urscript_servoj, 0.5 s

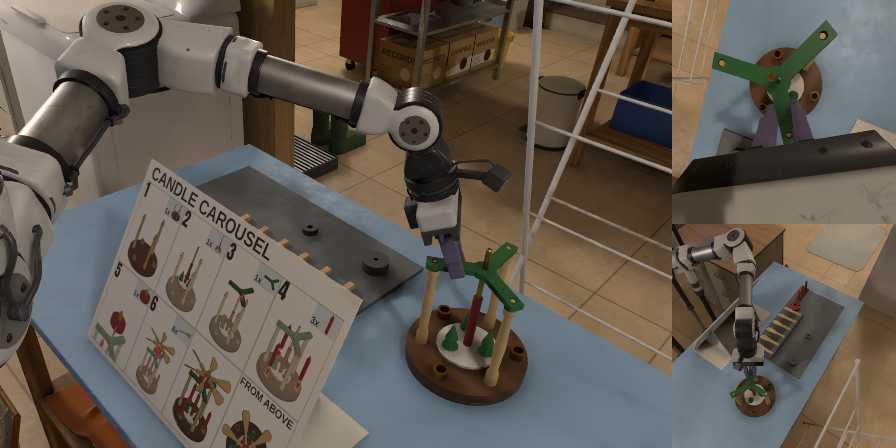R joints -42 107 99 98 72 57 2, 803 -134 179, 20 -31 -93, -83 -56 1, 19. Torso joints 675. Base. Camera 199 -473 685, 60 57 -56, 71 -70 5
servoj([-0.7246, 1.8758, 1.7330, 1.7190, 1.2637, 0.9934, 0.0382])
rq_move(211)
set_torso([0.675])
set_base([0.000, 0.000, 0.0000])

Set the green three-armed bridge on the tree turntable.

servoj([-0.7213, 1.8664, 1.7440, 1.7189, 1.2746, 0.9838, 0.0361])
rq_move(254)
